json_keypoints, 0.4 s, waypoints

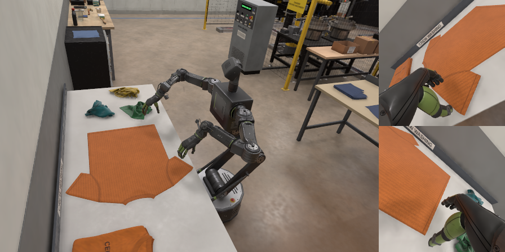R 518 -255 951, 0 0 -100, 100 0 0, 92, tips 15 -5 125, 21 101 126, 4 103 126, -12 103 122, -28 102 103. L 414 242 949, 0 0 -100, -100 0 0, 64, tips 15 -9 125, 21 -88 126, 4 -88 125, -12 -89 122, -27 -89 109. Base. Camera 889 1336 2001, -32 -75 -58, -94 34 8
{"right": {"points": [517.9, -255.5, 1070.9, 461.9, -255.4, 950.8, 574.2, -255.6, 950.9], "thumb": [15.0, -5.1, 125.0], "index": [21.0, 100.8, 125.6], "middle": [4.0, 103.5, 125.8], "ring": [-12.5, 103.0, 121.7], "little": [-28.1, 102.2, 103.4]}, "left": {"points": [414.6, 241.6, 1069.2, 372.3, 241.7, 949.4, 456.2, 241.8, 949.1], "thumb": [15.2, -8.9, 124.7], "index": [20.9, -87.6, 125.6], "middle": [4.2, -88.1, 125.2], "ring": [-12.3, -88.6, 121.5], "little": [-27.2, -88.8, 109.3]}, "base": [0.0, 0.0, 0.000]}

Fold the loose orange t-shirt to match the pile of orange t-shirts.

{"right": {"points": [521.0, -253.9, 1020.4, 475.4, -253.7, 900.4, 566.7, -253.9, 900.5], "thumb": [15.0, 5.6, 124.9], "index": [21.0, 86.2, 125.7], "middle": [4.0, 87.4, 125.5], "ring": [-12.4, 87.0, 121.7], "little": [-27.1, 91.9, 108.7]}, "left": {"points": [410.1, 243.9, 1019.0, 375.0, 243.4, 898.9, 445.7, 243.4, 899.1], "thumb": [15.3, -21.2, 123.8], "index": [20.9, -79.5, 125.6], "middle": [4.2, -81.8, 125.2], "ring": [-12.2, -81.0, 121.5], "little": [-27.9, -83.9, 109.1]}}
